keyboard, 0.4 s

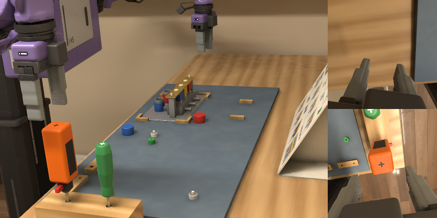R -228 294 883, 0 100 0, -32 0 -95, 70. L 118 430 1839, 0 100 0, -58 -1 -82, 40. Base. Camera 558, -2 34 94, 100 7 0

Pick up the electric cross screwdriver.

R> d10 f27 s4
